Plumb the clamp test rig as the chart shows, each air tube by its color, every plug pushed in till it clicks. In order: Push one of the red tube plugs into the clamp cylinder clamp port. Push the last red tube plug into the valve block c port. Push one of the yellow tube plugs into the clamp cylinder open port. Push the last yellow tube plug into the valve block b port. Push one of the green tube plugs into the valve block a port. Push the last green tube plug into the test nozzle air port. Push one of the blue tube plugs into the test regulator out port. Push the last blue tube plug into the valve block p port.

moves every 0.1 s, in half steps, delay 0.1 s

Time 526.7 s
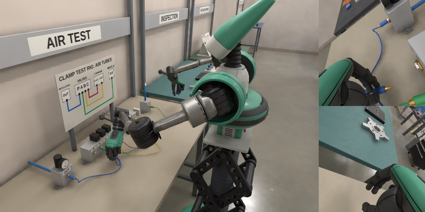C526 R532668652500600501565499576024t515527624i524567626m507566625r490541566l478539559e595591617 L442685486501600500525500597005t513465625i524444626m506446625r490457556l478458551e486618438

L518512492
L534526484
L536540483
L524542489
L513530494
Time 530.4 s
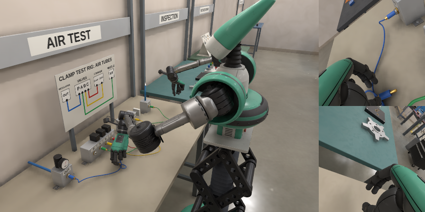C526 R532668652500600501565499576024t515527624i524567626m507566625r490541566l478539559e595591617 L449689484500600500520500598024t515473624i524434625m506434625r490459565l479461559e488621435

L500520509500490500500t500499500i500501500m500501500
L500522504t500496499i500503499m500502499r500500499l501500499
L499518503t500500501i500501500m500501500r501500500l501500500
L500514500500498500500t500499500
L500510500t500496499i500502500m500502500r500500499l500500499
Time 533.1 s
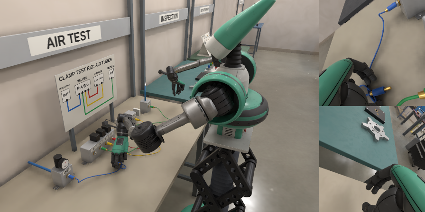C526 R533668652500600501565500576024t515527624i524567626m507566625r490541566l478539559e595591617 L449693486500600500515500599040t515481624i524426625m506426625r490460566l479461560e489624439

Lt500495500i500505500m500505500
Li500505500m500505500
Lt500495500i500505500m500505500
Lt500494500i500505500m500505500
Lt500499500i500505500m500505500
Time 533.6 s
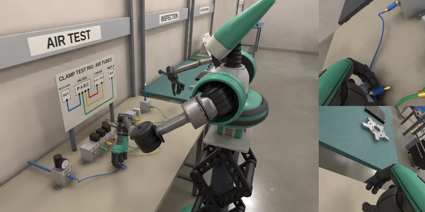C526 R533668652500600501565500576024t515527624i524567626m507566625r490541566l478539559e595591617 L449693486500600500515500599030t515479625i524435625m506435625r490460566l479461560e489624439

Li500505500m500505500
Li500505500m500505500
Li500505500m500505500
Li500505500m500505500
Li500505500m500506500
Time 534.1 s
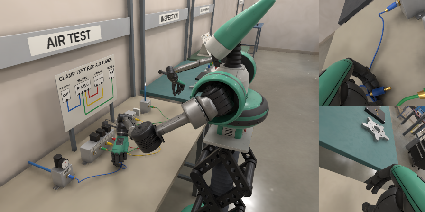C526 R533668652500600501565500576024t515527624i524567626m507566625r490541566l478539559e595591617 L449693486500600500515500599023t515480625i524442625m506441626r490460566l479461560e489624439

Li500505500m500506500
Li500506500m500506500
Li500506499m500506499
Li500506499m500507499
Lt501490499i499503499m500503498l500500499
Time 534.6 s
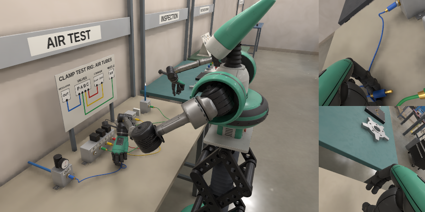C526 R533668652500600501565500576024t515527624i524567626m507566625r490541566l478539559e595591617 L449693486500600500515500599015t515480625i524451625m507449626r490460566l479461560e489624439

Lt501485498i498503499m499504498r500500498l500499498
Lt501480496i498505498m499505496r500500497l501500497
L502500495t501481496i498506498m499506497l501499497
L501488493r500500497
L505462491500504500500i498507497m499506498r500500497l501500497e492482482
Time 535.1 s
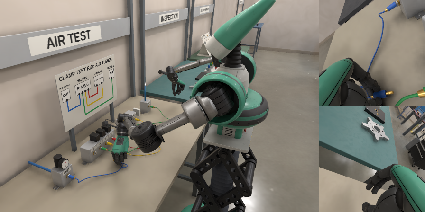C526 R533668652500600501565500576024t515527624i524567626m507566625r490541566l478539559e595591617 L449693485501600500515500599006t515473624i524451625m506453624r490460563l479461557e488624438

L507434490500508500500t501486497l500500498e488470468
L493442494500510500500t502485496i498507497r500500497l500500498
L471478504500514500500t502484496m500506497l500500498
L460506510498512501500r500499497l500499498
L466514511l500499498
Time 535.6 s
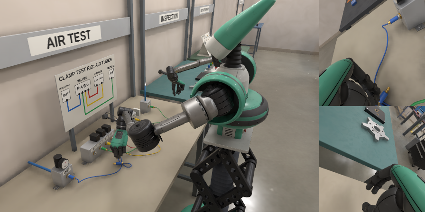C526 R533668652500600501565500576024t515527624i524567626m507566625r490541566l478539559e595591617 L446683485500600500523500597000t514466623i522458623m506457623r490460559l479460553e486619436

L478510510r500499498
Lt502490497i500498500m500498499l500499499
Lr499499499l500499499
Lt502490498i501496502
L506500499500494500500t501494499i501495501m500497501r500500501l500500501
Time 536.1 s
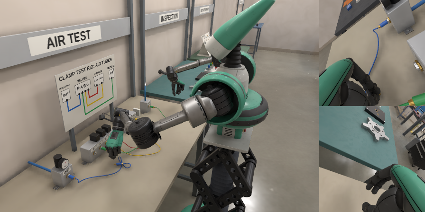C526 R532668652500600501565499576024t515527624i524567626m507566625r490541566l478539559e595591617 L442685486500600499524501597000t515465623i522456623m506455622r490458557l478459551e486619438

L513502499500484500500t501502500i502488502m501489502r500502503l501502503
L523504498500472500500t500508501i502484502m501483502r500501507l501503505
L531504496500464500500t500510502i502486500m500482502r500501505l501502506
L535506495500462500500i500487500e503506503
L531508495500466500500r500500502l500500503e498496501
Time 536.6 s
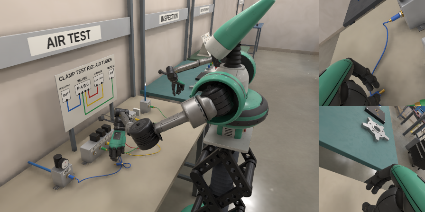C526 R532668652500600501565499576024t515527624i524567626m507566625r490541566l478539559e595591617 L448686486500600500504500600017t515471624i524440625m507437625r490460563l479461557e487621440

L521508497500474500500t500501500r500500502e496494502
L513506499502482499500r500500502e498498501
L507502501r500500502
hold
hold
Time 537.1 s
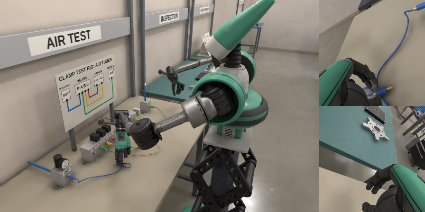C526 R532668652500600501565499576024t515527624i524567626m507566625r490541566l478539559e595591617 L452687485500600500486500599024t515472624i523434625m506433625r490460566l479461559e487621440

hold
L497504497499498489500
L491508495499496478500
L487514495499494474500e496494535
L489520494499496474500
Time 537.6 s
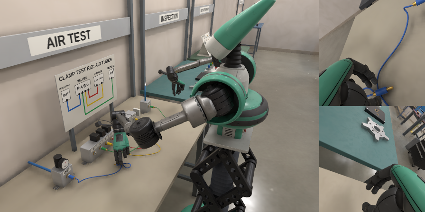C526 R532668652500600501565499576024t515527624i524567626m507566625r490541566l478539559e595591617 L451689485512599500484502599024t515472624i523434625m506433625r490460566l479461559e486620444

L493522494499498483500
L498520496
L500514500
L500508500
L500504500500500500500
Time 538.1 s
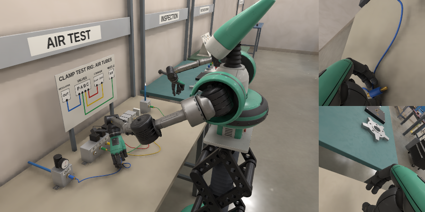C526 R532668652500600501565499576024t515527624i524567626m507566625r490541566l478539559e595591617 L450693484520598500483504599023t515472624i523434625m506433625r490460566l479461559e487621448

hold
hold
Lt500498500i500503500m500503500
Lt500496500i500505500m500505500
Lm500505500
Lt501495500i500506500m500506500
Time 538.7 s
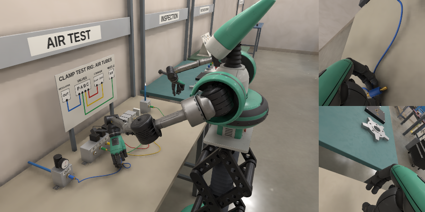C526 R533668652500600501565500576024t515527624i524567626m507566625r490541566l478539559e595591617 L450693484520598500483504598018t514470624i523437626m506438626r490460566l479461559e487621449

Lt501495500i500506500m500506500
Lt500496500i500506500m500506500
Lt500501500i500507499m500501499
Lt500501500i500508499
Lt500494498i500504498m500504498
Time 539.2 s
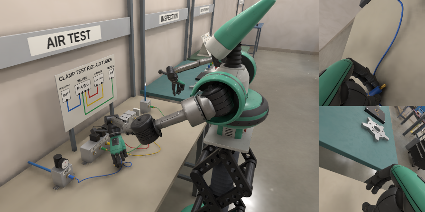C526 R533668652500600501565500576024t515527624i524567626m507566625r490541566l478539559e595591617 L450693484520598499483504598012t515469625i524443626m506442625r490460566l479461559e487621449

Lt501486496i499503498m500506498r500500497l500499498
L501502502t502482495i499504498m499508498l501500497
L498496501501502502500t502484495i499505498r500500497l501499497
L493488499501502506500t502486496i499506498r500500497l501499498
L481482498501506511500t501489497r500500497l501500498
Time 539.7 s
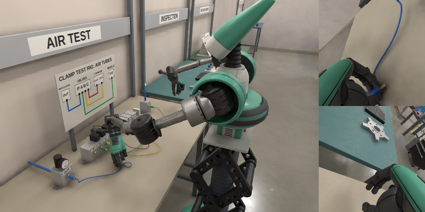C526 R532668652500600501565499576024t515527624i524567626m507566625r490541566l478539559e595591617 L449692484518598499484504599009t515466624i524442626m506443626r490460563l479460556e487621448

L468482497503510516500t501491497i499505498m500506497l500500498
L457490498503512521500t501490497r500500497l500500498
L452500496501512522500l500500498
L459510497501510517500t501488497r500499497l500499498
L468514497501506511500
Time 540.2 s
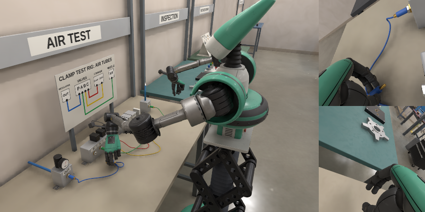C526 R532668652500600501565499576024t515527624i524567626m507566625r490541566l478539559e595591617 L439691483502600500493500600009t515467625i524443625m506443625r490460559l479460553e486619446

L481512498t501487496i499505499l500499499
L491506500501502502500t500490497r500499499l500499499
Ll500499499
hold
Lr499499499
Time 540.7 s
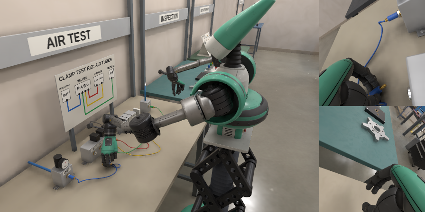C526 R532668652500600501565499576024t515527624i524567626m507566625r490541566l478539559e595591617 L436693483500600500495500600009t515467625i524443626m506443625r490459557l478458551e486619448

L500500500
Lt500492498i499504499m500504499
L500500500t500497499i500501499m500501499r501500500
Lt500501500i500499500m500499500
Lt500501500m500499500
Lt500502500i500498500m500498500
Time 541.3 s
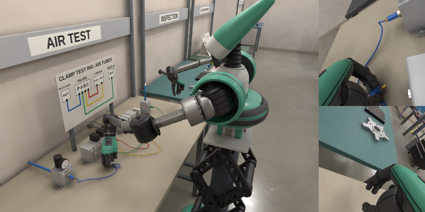C526 R532668652500600501565499576024t515527624i524567626m507566625r490541566l478539559e595591617 L436693483500600500495500600012t515469625i524442626m506442625r491458556l478458551e486619448

Lt500502500i500497500m500497500
Lt500505500i500493500m500493500r499501502l500501501
Li500493500m500493500
Lt500502500r499501506l500502505
Lr500501504
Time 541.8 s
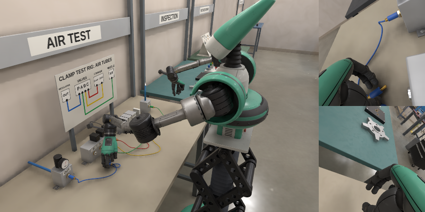C526 R532668652500600501565499576024t515527624i524567626m507566625r490541566l478539559e595591617 L436693483500600500495500600024t515474625i524434626m506435625r490459559l478460553e486619448

Ll500501503
Lr500500502l501501503
Lr500500502
L504496500r500500502
L509494500r500500502l500500502
L511494499r500500502
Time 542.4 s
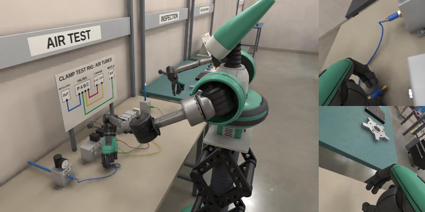C526 R532668652500600501565499576024t515527624i524567626m507566625r490541566l478539559e595591617 L437692483500600500495500600024t515473625i524434626m506434625r490460564l479461558e486619447

L508496498r500500502
hold
L502500499
hold
hold
L503500501500492500500t500496500i500503500m500503500
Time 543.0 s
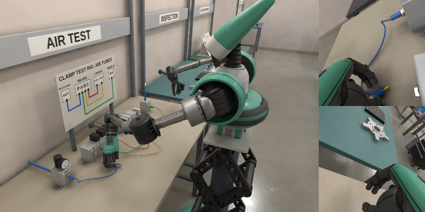C526 R532668652500600501565499576024t515527624i524567626m507566625r490541566l478539559e595591617 L438692483500600500495500600024t515473625i524434626m506434625r490460566l478461559e486619446

L505502502500484500500t500494498i499503499m500502499
L505504502500478500500t500497500i500503500m500502500
L505506502500478500500t500499500m500501500
L505506502500484500500
L503506503500490500500
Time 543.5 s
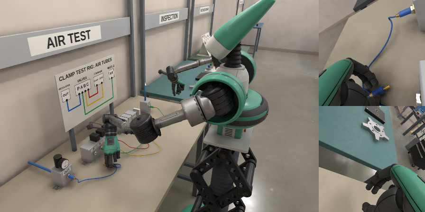C526 R532668652500600501565499576024t515527624i524567626m507566625r490541566l478539559e595591617 L439693483500600500480500598017t515469624i524437626m506436625r490460566l478461559e487620449

L503504501
L502504499
Lt499502500
L500504500
hold
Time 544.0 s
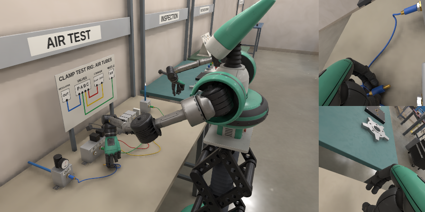C526 R532668652500600501565500576024t515527624i524567626m507566625r490541566l478539559e595591617 L439694484500600500476500597016t516469624i524437626m506437625r490460566l478461559e487620450

hold
Lt499499500i500504500m500503500
Lt499497500i500506500m500505500
Lm500505500
Lt500497501i500507500m500505500
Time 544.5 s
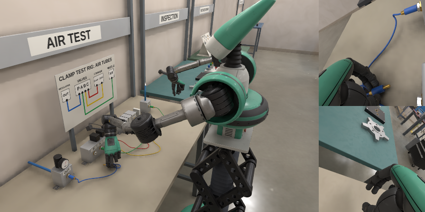C526 R533668652500600501565500576024t515527624i524567626m507566625r490541566l478539559e595591617 L439693484500600500476500597011t515467624i524441626m506441625r490460566l478461559e487620450

Lt500501500i500507499m500501500
L500504500500500500500t500497499i499503499m500502499
Lt501491497i498506498m500505498r500500499l500499499
Lt501485496i498507497m499507497r500500497l501500497
L501502502t502484496i498508497m499508497l501499497
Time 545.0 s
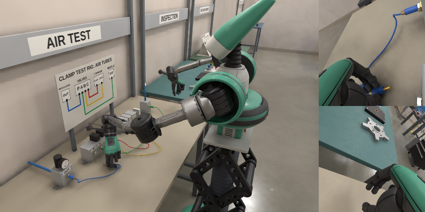C526 R532668652500600501565499576024t515527624i524567626m507566625r490541566l478539559e595591617 L439693484500600500476500597008t515467624i524444626m507443625r490460565l478461558e487620450

L501496502r500500497
L500488500500504500500r500500497l501499498e494490492
L502476499500516500500l500500498e490484478
L503468503500532500500t501490497i499507498m500504498r500500497l500500498
L506468504500546500500t501489497r500500497l500500498
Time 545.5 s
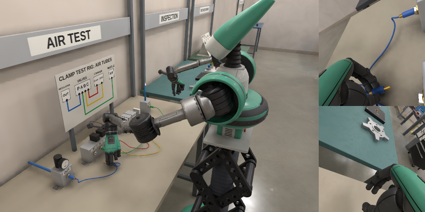C526 R532668652500600501565499576024t515527624i524567626m507566625r490541566l478539559e595591617 L439689484500600500488500599007t515466625i524444626m506445625r490460561l479460555e485618446

L507472506500552500500t501488496i499508498m500505498l500499498
L507480506500548500500t502486496i498509497m500506498r500499497l500499498
L504488505500538500500t502485495l500499498
L503494503500522500500m500507497
Lr499499499l500499499
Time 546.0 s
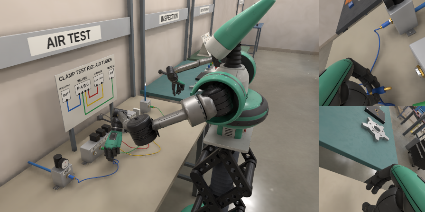C526 R532668652500600501565499576024t515527624i524567626m507566625r490541566l478539559e595591617 L441685485500600500524500597006t514465624i525444626m506445625r490459557l478459552e484615438

Lt502487496i498508497m499506497
Lt502489497i498507498m499505498r500499499
Lr500498499
hold
hold
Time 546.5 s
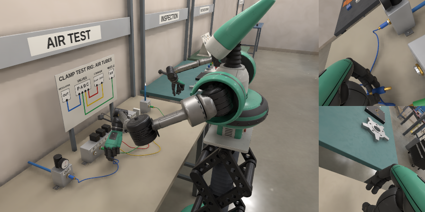C526 R532668652500600501565499576024t515527624i524567626m507566625r490541566l478539559e595591617 L441685485500600500524500597006t514465625i524444627m506445625r490457556l478458551e484615438

L501502497
L504506489
L510512478
L518522463
L523532454
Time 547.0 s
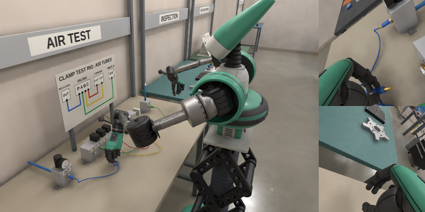C526 R532668652500600501565500576024t515527624i524567626m507566625r490541566l478539559e595591617 L443688481500600500524500597006t514466625i524444627m506445625r490457556l478458551e485616434

L516536464
L506530484e504504494
L501518497
hold
Lt502487496i498508497m500506497
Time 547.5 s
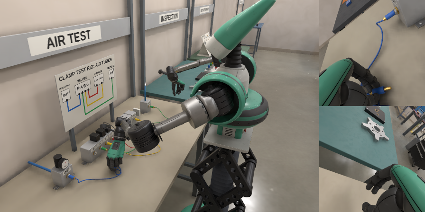C526 R533668652500600501565500576024t515527624i524567626m507566625r490541566l478539559e595591617 L445693476500600500524500597006t514465625i524444627m506445626r490457556l478458551e486617430

Lt502486496i498509497
L499500498t502485495i498510496m500507496
Lm500507497
hold
hold
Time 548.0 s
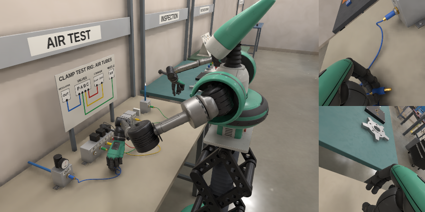C526 R532668652500600501565499576024t515527624i524567626m507566625r490541566l478539559e595591617 L445693476500600500524500597005t513465624i525445626m507445625r490457556l478458551e486617430

hold
L500500500
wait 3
Lt503486496i497508497m499506497
Lt502492497i498502498m499501498r500502502l501501502
Lt502502499i500494499m500493499r500501504l501503504
